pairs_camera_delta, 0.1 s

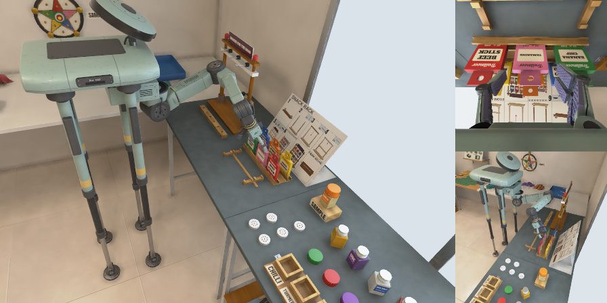R 153 -38 1411, 38 57 73, -42 -60 68, 90. Base. Camera 1772, 9 -78 -62

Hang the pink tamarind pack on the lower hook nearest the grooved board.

position x=+2 y=+5 z=+2 rotation rx=-0.3 ry=+0.2 rz=+0.0
